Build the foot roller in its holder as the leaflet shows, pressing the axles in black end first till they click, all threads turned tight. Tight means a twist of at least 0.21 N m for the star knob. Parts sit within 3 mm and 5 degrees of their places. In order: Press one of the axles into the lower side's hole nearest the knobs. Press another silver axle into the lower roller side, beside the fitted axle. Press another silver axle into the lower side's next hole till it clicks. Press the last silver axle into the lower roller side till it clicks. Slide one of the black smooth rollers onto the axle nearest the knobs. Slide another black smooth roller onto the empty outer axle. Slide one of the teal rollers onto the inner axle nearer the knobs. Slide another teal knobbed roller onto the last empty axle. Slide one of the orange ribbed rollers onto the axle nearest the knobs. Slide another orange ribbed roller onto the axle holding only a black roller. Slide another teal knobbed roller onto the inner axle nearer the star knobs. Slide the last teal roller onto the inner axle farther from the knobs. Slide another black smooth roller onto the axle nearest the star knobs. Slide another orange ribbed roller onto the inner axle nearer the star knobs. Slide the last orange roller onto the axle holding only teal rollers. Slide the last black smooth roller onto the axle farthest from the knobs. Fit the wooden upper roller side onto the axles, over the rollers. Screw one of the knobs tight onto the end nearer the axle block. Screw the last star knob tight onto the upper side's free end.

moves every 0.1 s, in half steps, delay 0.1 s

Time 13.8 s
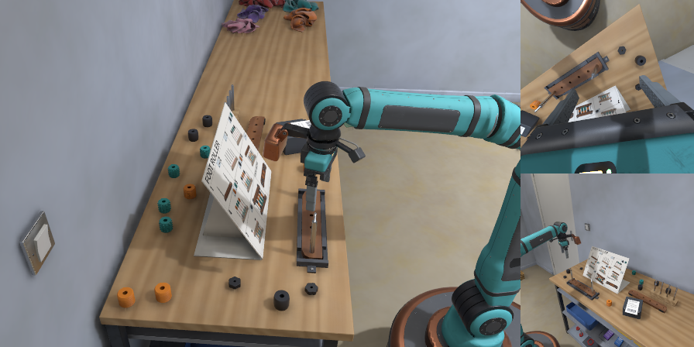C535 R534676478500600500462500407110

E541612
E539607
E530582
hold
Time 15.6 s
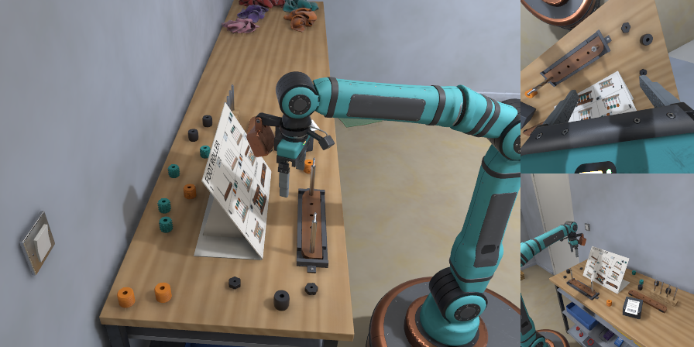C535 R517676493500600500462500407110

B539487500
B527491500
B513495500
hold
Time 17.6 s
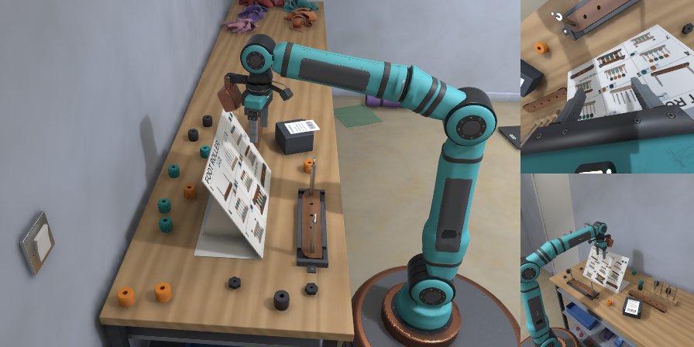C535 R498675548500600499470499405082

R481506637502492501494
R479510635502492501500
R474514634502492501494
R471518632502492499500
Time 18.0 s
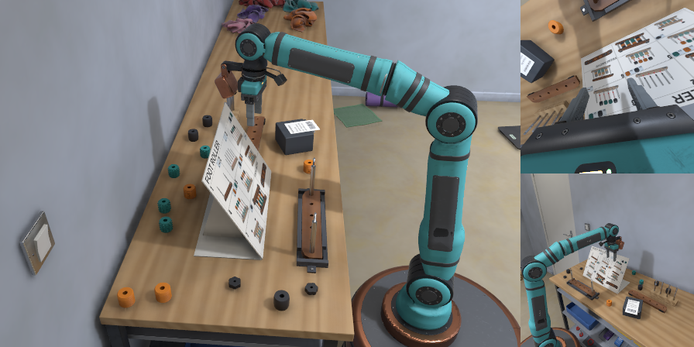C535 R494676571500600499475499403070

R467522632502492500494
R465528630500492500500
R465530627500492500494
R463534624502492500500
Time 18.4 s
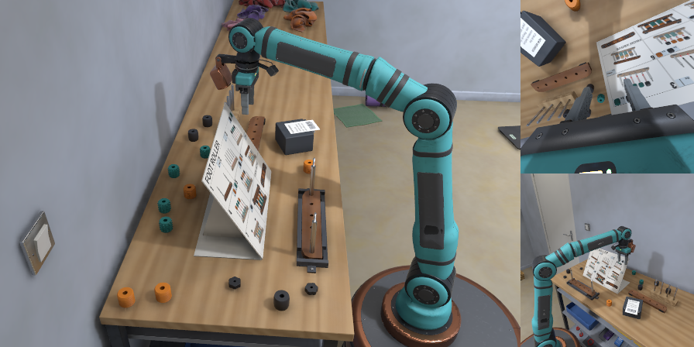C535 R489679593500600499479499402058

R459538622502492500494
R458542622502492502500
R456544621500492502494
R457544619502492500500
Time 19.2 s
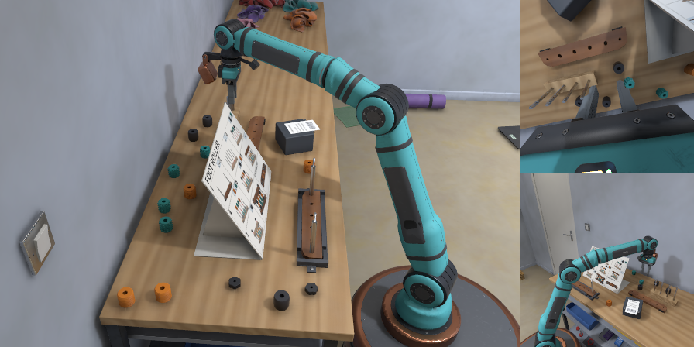C535 R474694635500600500489500401034

R464536596500494500500
R476524563
R489510531
hold
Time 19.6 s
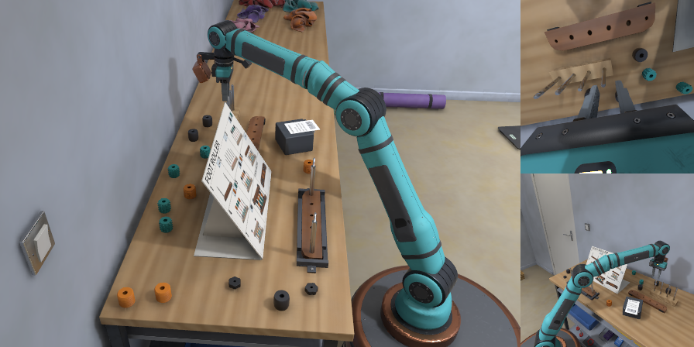C535 R467700652500600499492499400030

R500496498502500502500
hold
hold
hold
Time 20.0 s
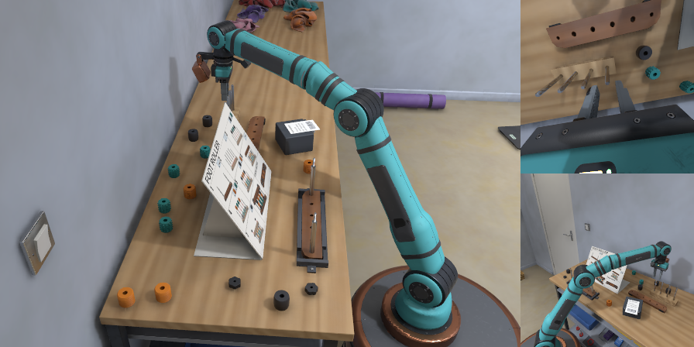C535 R467701653500600500492500400030

R502526498
R502554498
R502562498
R500550498
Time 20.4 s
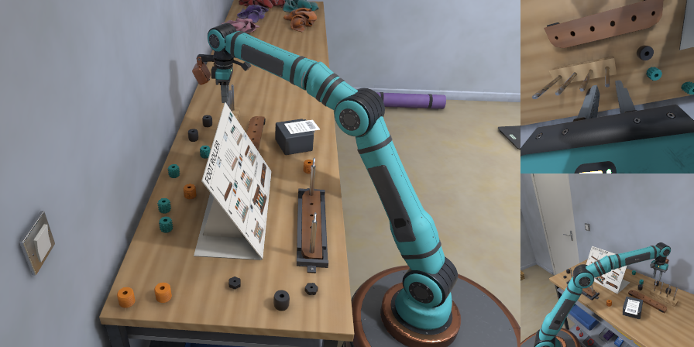C535 R467704653500600500492500400030

R500528498
R500514498
hold
hold
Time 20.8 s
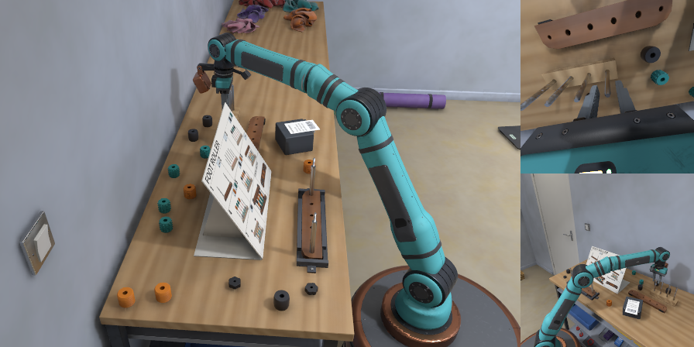C535 R467711653500600500492500400030

hold
R502498498500500500470
hold
hold
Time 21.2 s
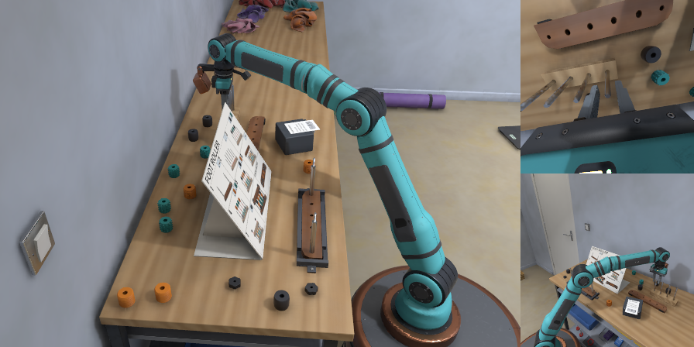C535 R467712653500600500492500400018

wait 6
R502496496
R502494494
hold
R502494496
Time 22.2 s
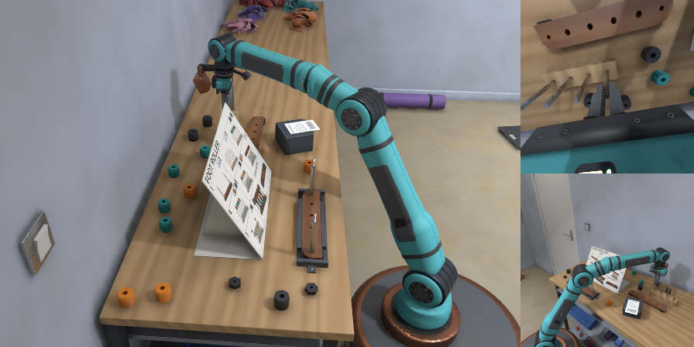C535 R467712653500600500492500400009

hold
hold
R502462498
R504428494
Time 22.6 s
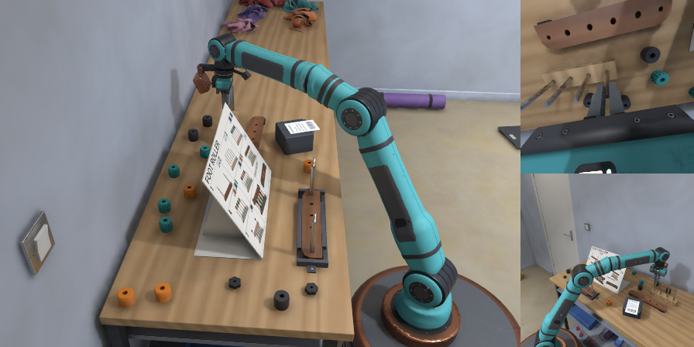C535 R467711653500600500492500400009

R516404479
R531404459
R555422431
R571444410
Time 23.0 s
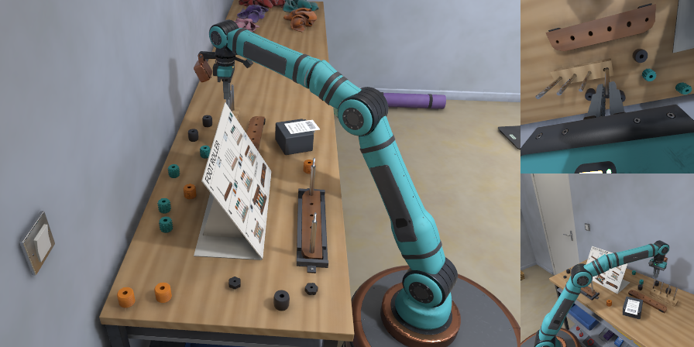C535 R470697649500600500492500400009

R582462395
R583472389
R579478385
R575484382
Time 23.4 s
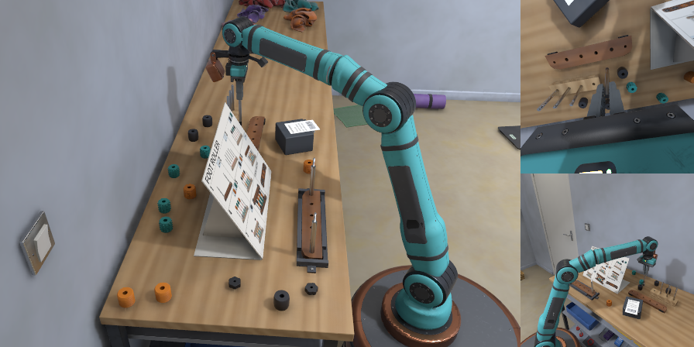C535 R483691632500600500492500400009

R570490378
R568496374
R564500372
R560502371
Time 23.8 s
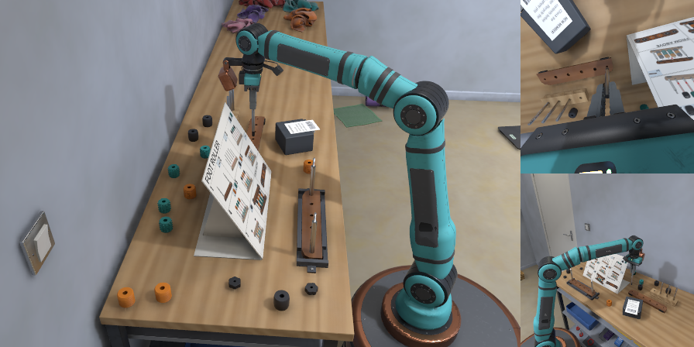C535 R494690612500600500492500400009

R556506371
R554508369
R552512369
R552514369
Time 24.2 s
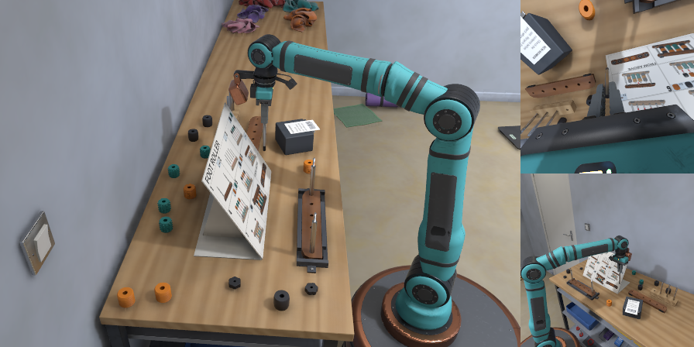C535 R504692590500600500492500400009

R550514370
R550514370
R550514370
R550514370
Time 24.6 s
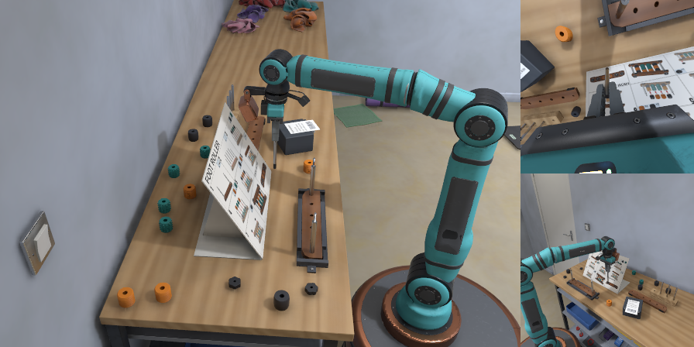C535 R512695569500600500492500400009

R550514370
R550514370
R550516370
R550516370
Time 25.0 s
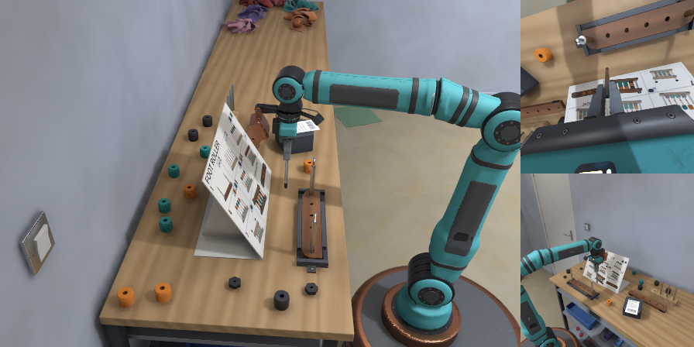C535 R520698547500600501492500400009

R550516370
R550514370
R548514370
R548514372
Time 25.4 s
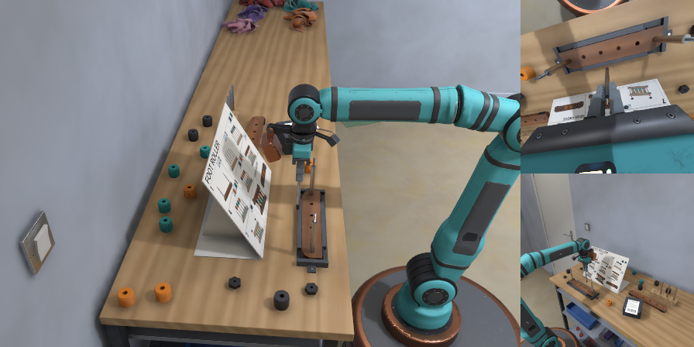C535 R528701525500600501492501400009

R546514378
R541512390
R528506426
R515502461
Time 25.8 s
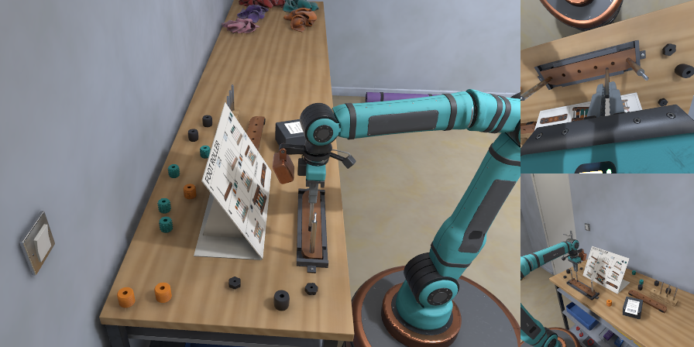C535 R535704505500600501492501400009

hold
hold
hold
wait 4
R502498502
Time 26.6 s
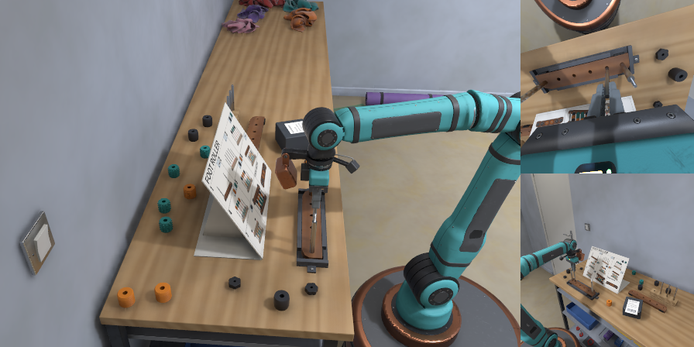C535 R536704502500600500492500400009

hold
hold
hold
R502510500
R502520500500500504500
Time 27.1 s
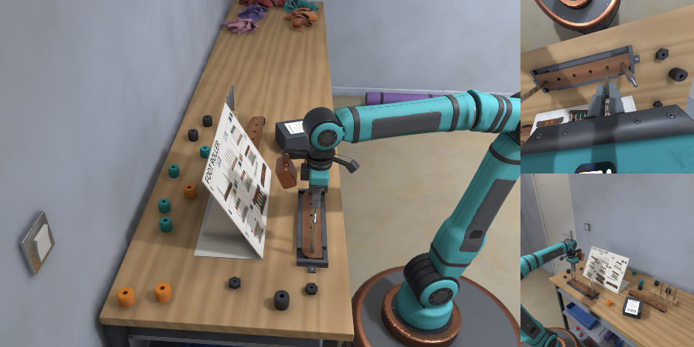C535 R536704502500600500492500400009

R502528500
R504526500
R502524500
R502524500
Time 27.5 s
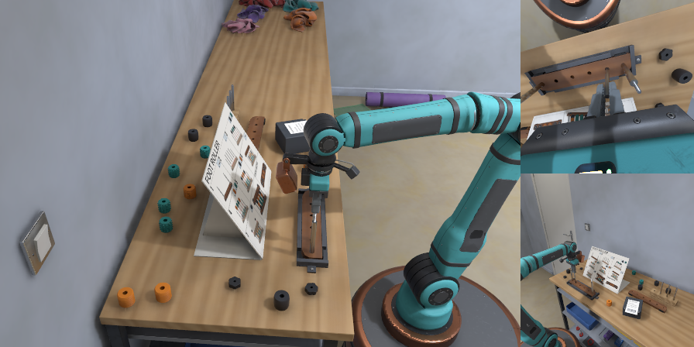C535 R536709502498600500492500400009

R502524500
R502524500
R502520500
hold
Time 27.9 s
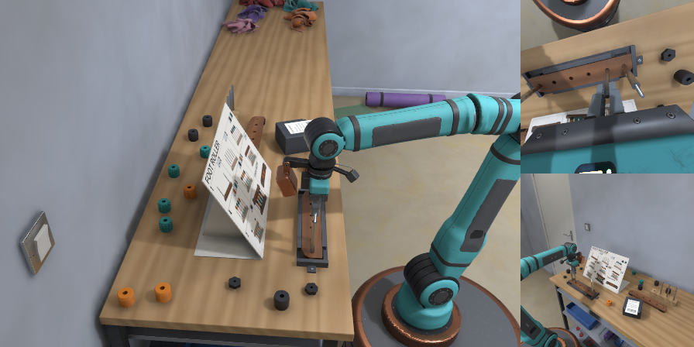C535 R536711502498600500492500400009

hold
R502504500
R502490500
R502488500
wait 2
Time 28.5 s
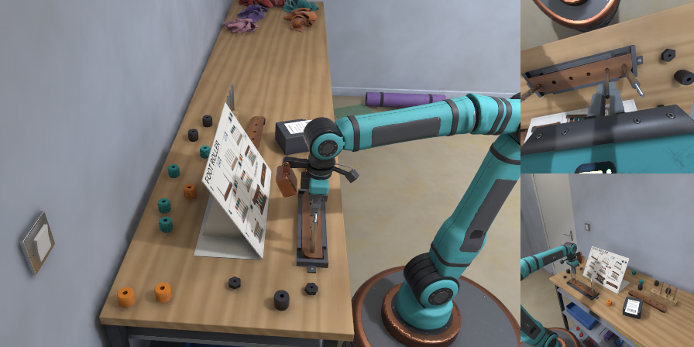C535 R536711502498600500492500400009

hold
R502494500502500500500
hold
R502496500
R502500500
R502504500502500500517
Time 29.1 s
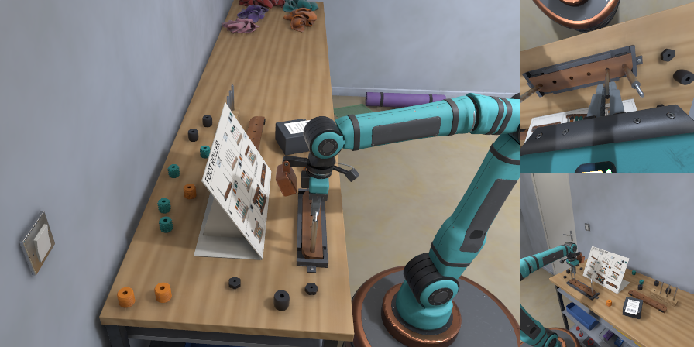C535 R536710502498600500492500400009

hold
hold
hold
R502480500
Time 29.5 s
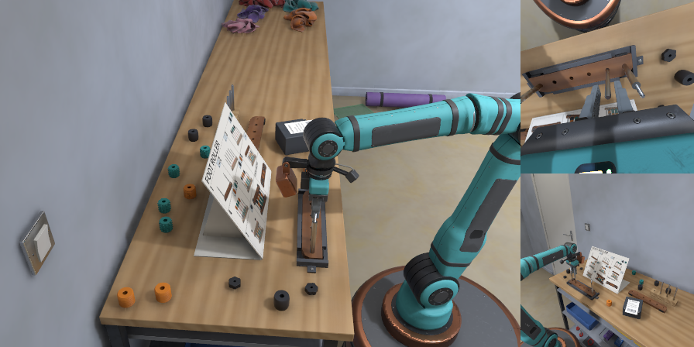C535 R536711502498600500492500400026

R502446502
R498416520
R494404551
R487420585
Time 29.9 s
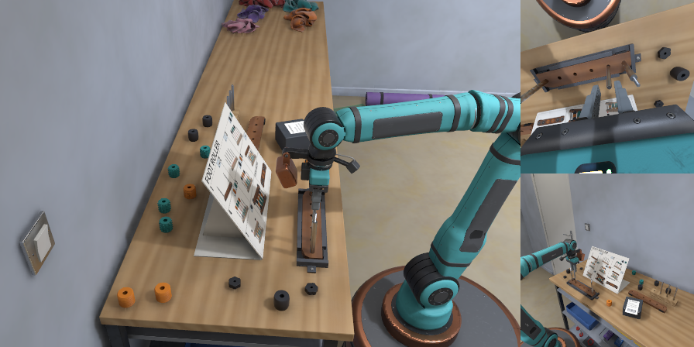C535 R536702504498600500492500400026

R483450614
R478476632
R475492640
R469498643
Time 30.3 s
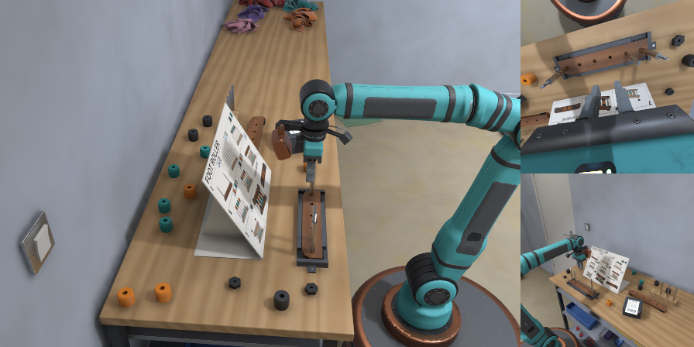C535 R533694523498600500492500400026

R465500641
R459502640
R455504638
R451504636
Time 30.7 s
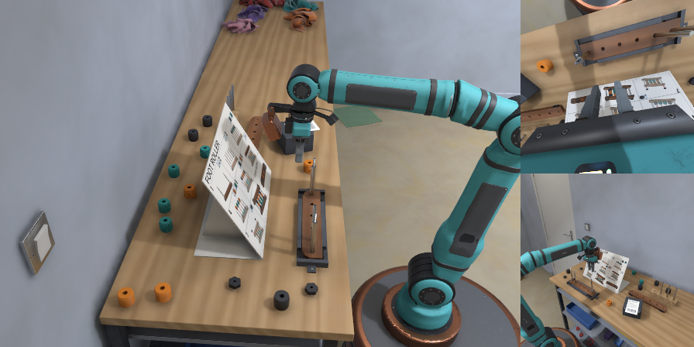C535 R526694546498600499492499400026

R447506637
R443504635502498500503
R441506633
R438506631
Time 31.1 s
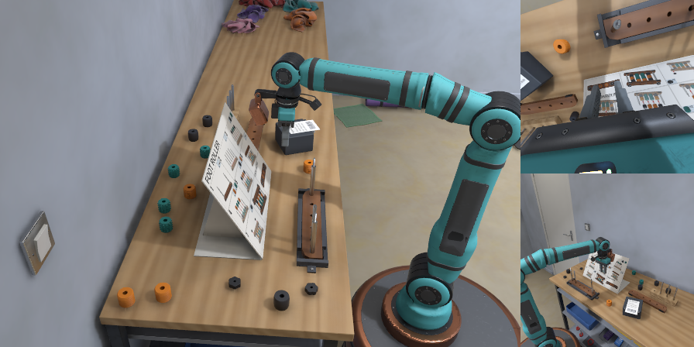C535 R517695569499600500492499400029

R438506631502500498500
R435506631
R435508631
R435508629
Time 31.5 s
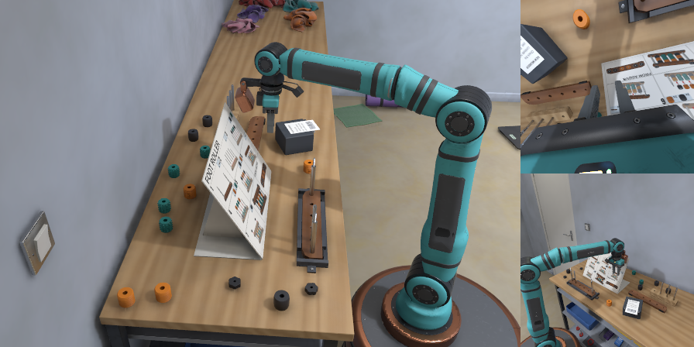C535 R506696591500600500493500400029

R436506629
R436506629
R436506629
R437506627
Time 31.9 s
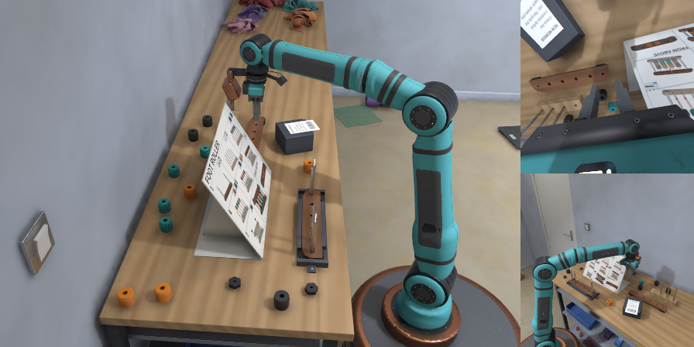C535 R495697613500600500493500400029

R437504627
R435504627
R435506627
R435506627
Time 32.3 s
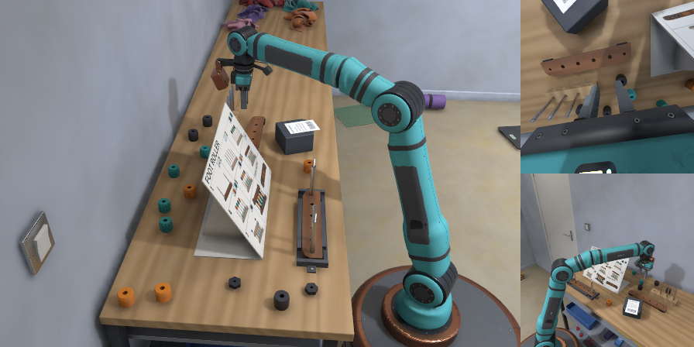C535 R484698635500600500493500400029

R435506627
R439504623
R440504615
R455504590
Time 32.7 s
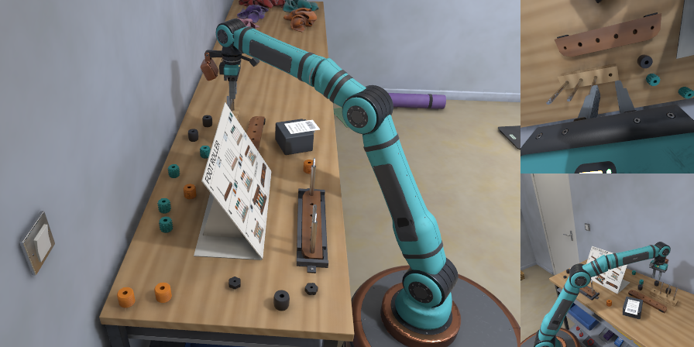C535 R473699656500600500493500400029

R474502552
hold
hold
hold
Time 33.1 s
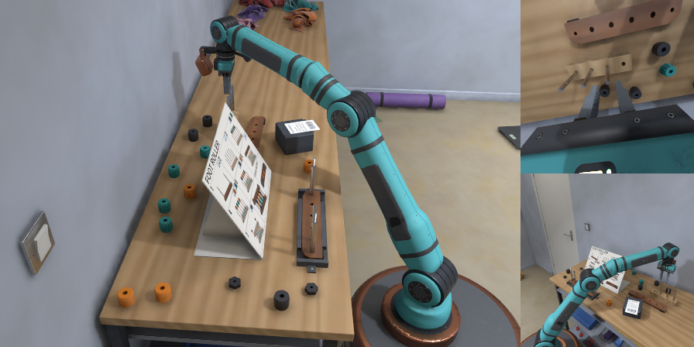C535 R468700665500600500493500400029

R500498498
R500502498
R500528496
R500556496
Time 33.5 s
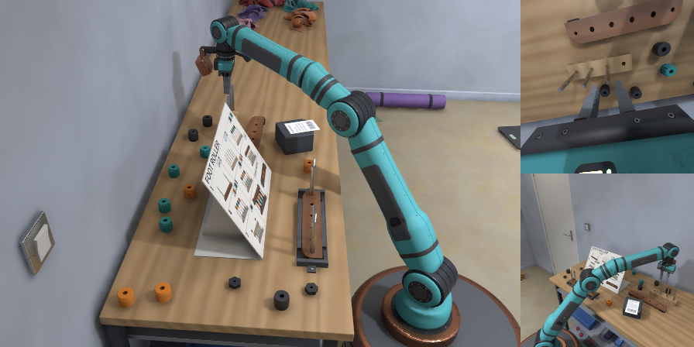C535 R468700666500600500493500400029

R502564496
R502552498
R502530498500500500500
hold
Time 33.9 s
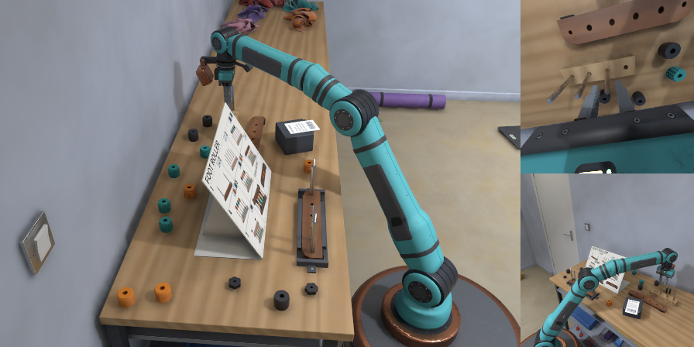C535 R468710665500600500493500400029

hold
hold
R502498498500500500471
hold
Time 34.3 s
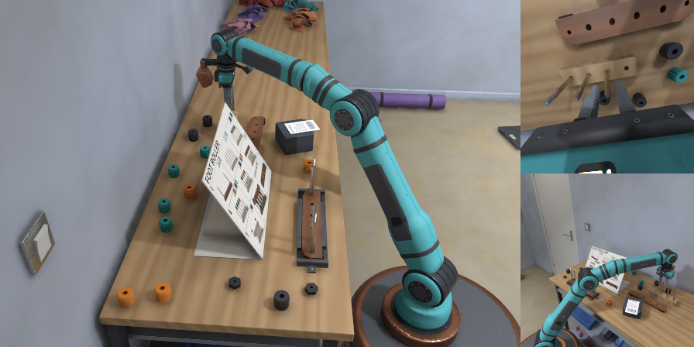C535 R468712665500600500493500400028

hold
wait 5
R500498496
hold
hold
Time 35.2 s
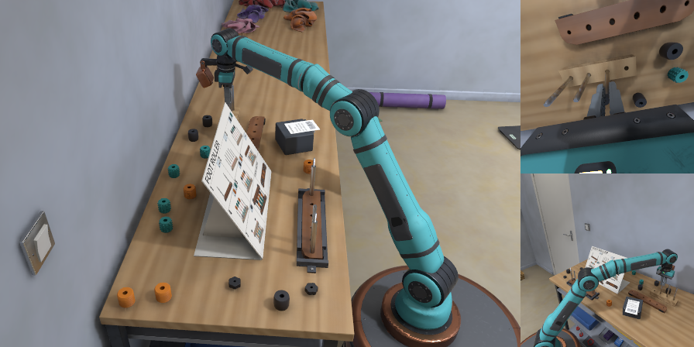C535 R468712665500600500493500400009

R502464496
R503432492
R514412475
R528416452
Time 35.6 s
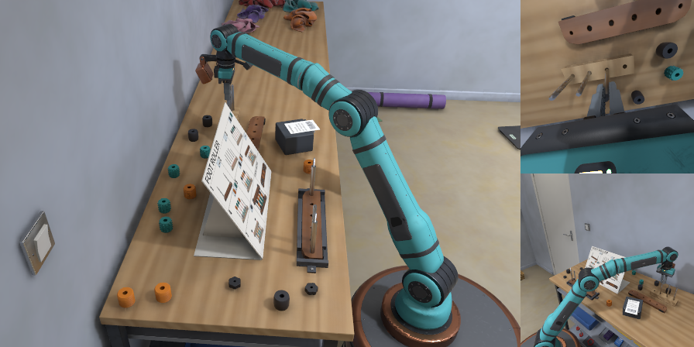C535 R468706665500600500493500400009

R546440422
R561466401
R570486386
R573494382
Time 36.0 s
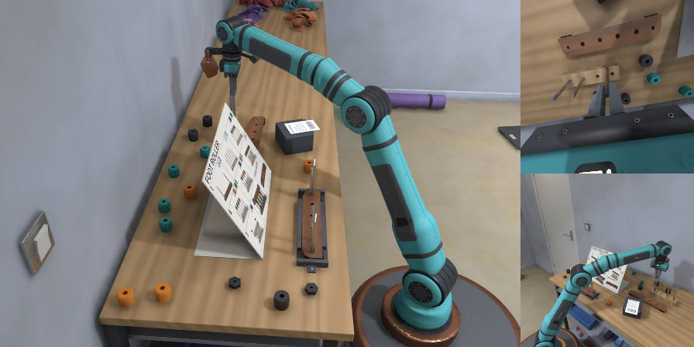C535 R476697653500600500493500400009

R573496382
R573496380
R573496380
R573496380
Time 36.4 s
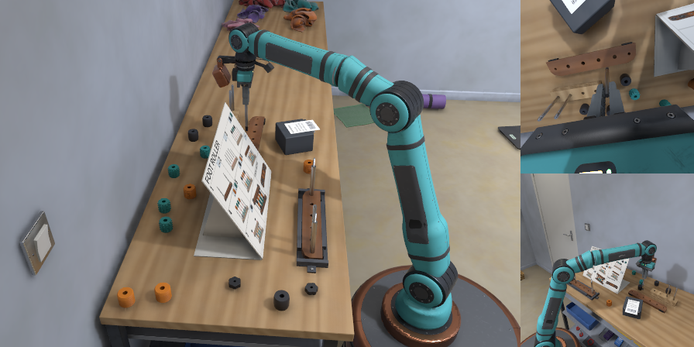C535 R488697633500600500493500400009

R571496380
R569498378
R567498377
R565500375
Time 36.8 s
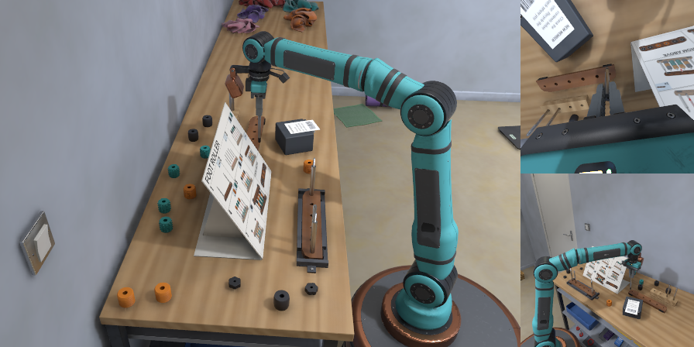C535 R500697613500600500493500400009

R563500375
R561502375
R559504375
R557504373
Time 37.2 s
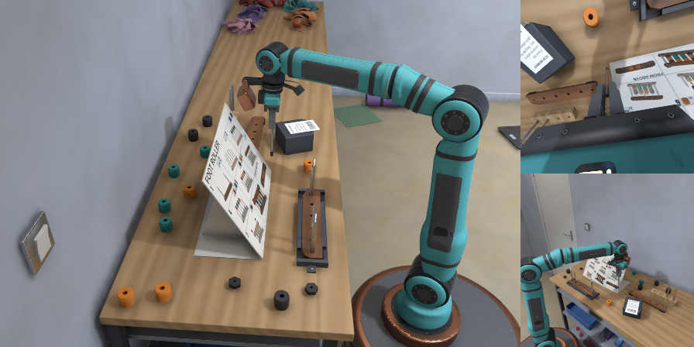C535 R510698592500600500493500400009

R553506372
R551506372
R549508372
R547508372
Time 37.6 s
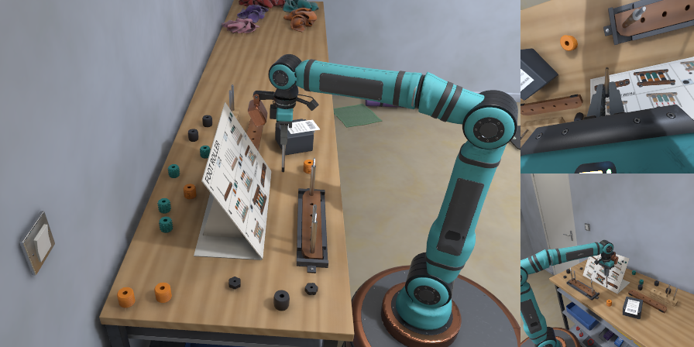C535 R519699571500600501493501400009

R545508370
R544508368
R544508368
R544508368
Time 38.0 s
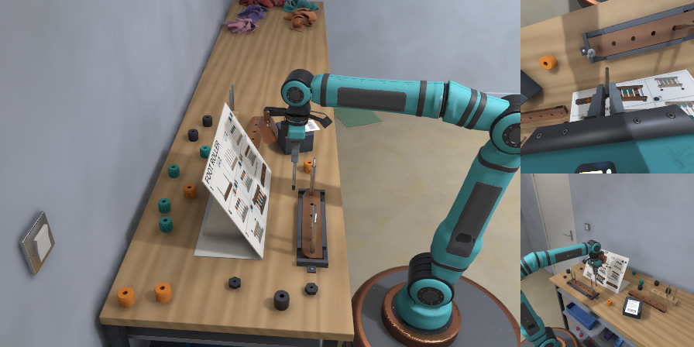C535 R526701549500600501493501400009

R543508370
R542508370
R539510379
R534508393
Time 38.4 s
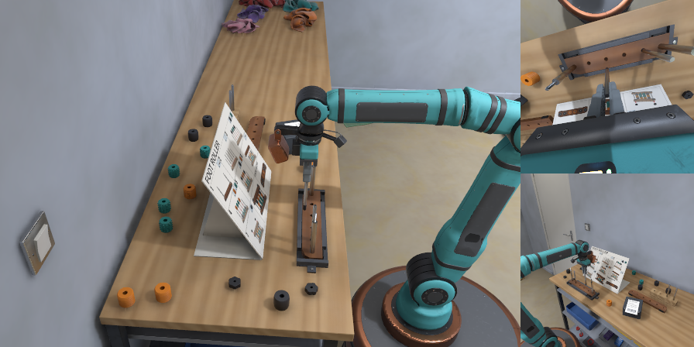C535 R533703527500600501493501400009

R525504428
hold
hold
hold
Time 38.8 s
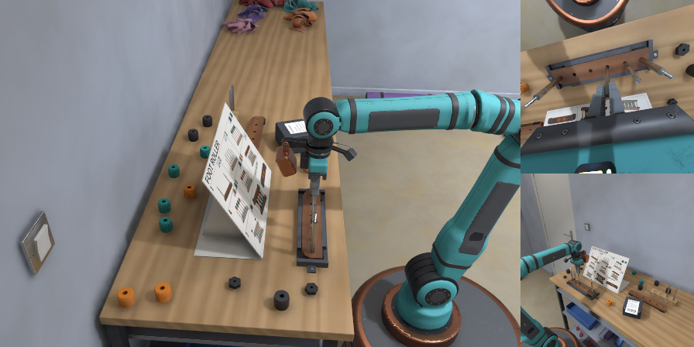C535 R537704516500600500493500400009

hold
hold
hold
R500498500
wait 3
R502508500
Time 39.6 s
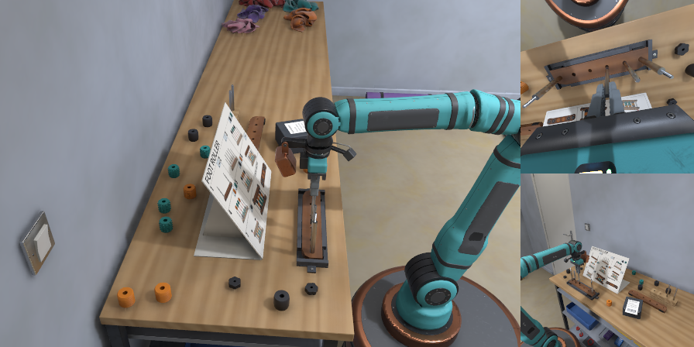C535 R537704516500600500493500400009

R504516500
R504524500
R504524500
R502524500
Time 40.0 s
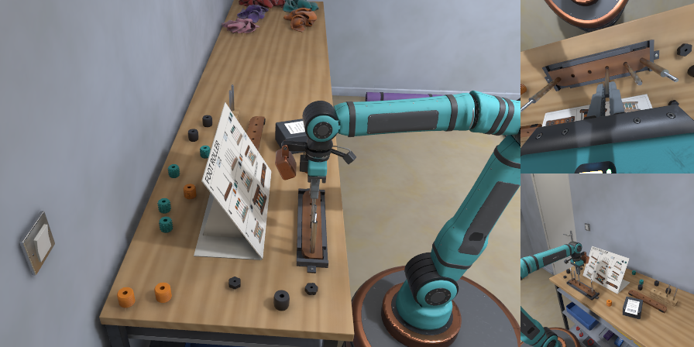C535 R537707516500600500493500400009

R502524500
R502524500
R502522500
R502518500
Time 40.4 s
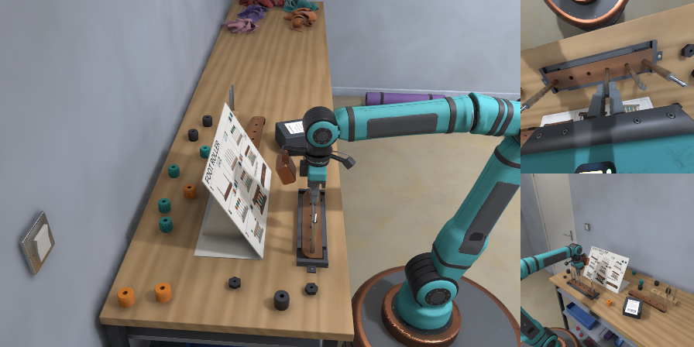C535 R537711516500600500493500400009

hold
R502516500
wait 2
R502502500
R502492500
R502488500
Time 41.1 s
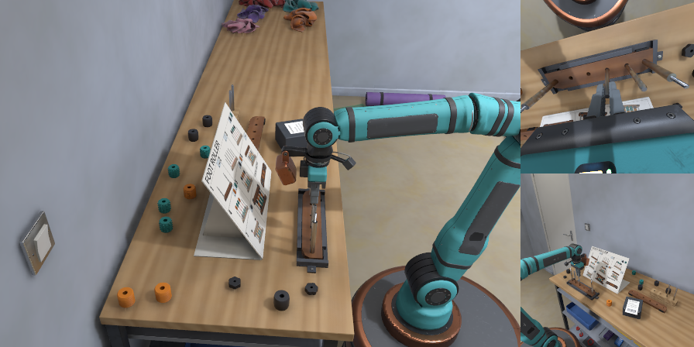C535 R537711516500600500493500400009

hold
hold
hold
hold
